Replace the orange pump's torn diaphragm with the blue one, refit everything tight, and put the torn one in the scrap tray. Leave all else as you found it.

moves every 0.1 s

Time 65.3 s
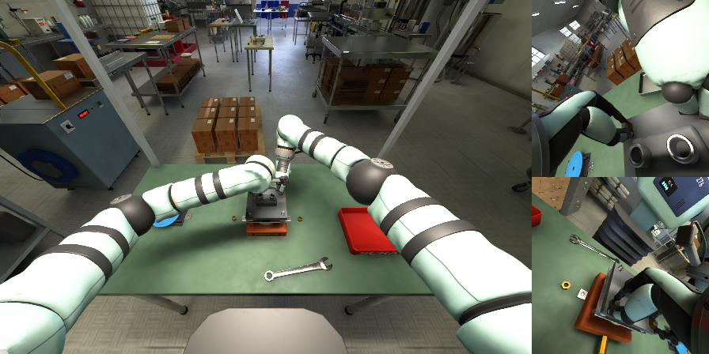C547 R517621347500600499468499405005t513527604i513551605m506538553e555567307 L491621347500600500539501408004t513472604i513448605m506462553e430585300 E500542

R499498497500502500500t501500500i500501500 L499499499500502500500t500501500i500501500
R499497497500512500500t501499500 L499499499499512500500i500499500
R500497497500525500500t500499500i500502500 L499498499499524500500t500501500i500498500
R500497497500538500500t500499499i500502500 L499498499500536499500t500502500i500498500
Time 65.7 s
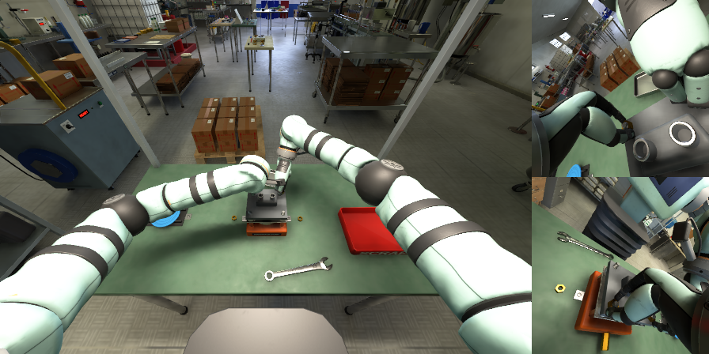C547 R517620346500600499450500413009t513524605i513553605m506538553e562568307 L491621347499600500522500402007t514474605i513446605m506462553e426585300 E500542

R500498498501548500500i500503500 L500497499500546499500t499502500i500498500
R500498498501552501500i500502500 L500497499500551499500t499503500i500498500
R500498498500553501500 L500497500500552499500i500498500
R499498498500554501500t500499500m500499502 L500497500500551499500t500502500i500499500m500500501
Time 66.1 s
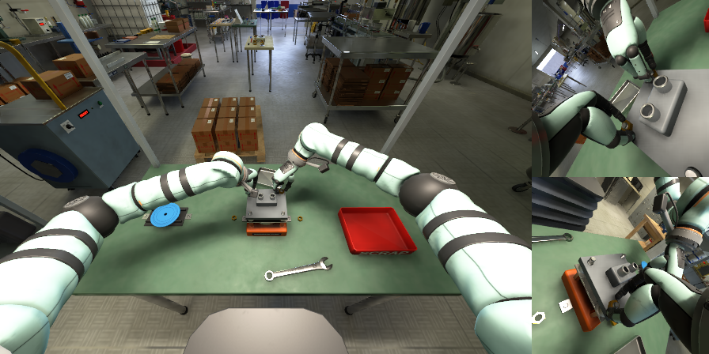C547 R516620346501600500404501472010t513524604i513555605m506538553e586572302 L491620347499600499451499413011t513477605i513444605m506462553e412581296 E500542

R499499499501554501500i500501500m500499505 L500498500500549499500m500501505
R500499500501551501500m500498506 L500498499500548498500t500501500m500501506
R501498500501547501500 L501497499500549498500
R501498500501545501500t500499501m500499503e507496497 L500498499500550499500
